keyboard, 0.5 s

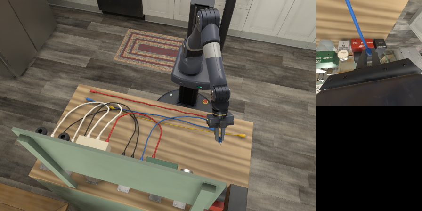R 274 1072 511, 8 84 -53, 99 0 15, 16. Base. Camera 1288, -1 84 54, 100 1 0

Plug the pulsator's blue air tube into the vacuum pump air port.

> a21 f107 s59 e20 x15
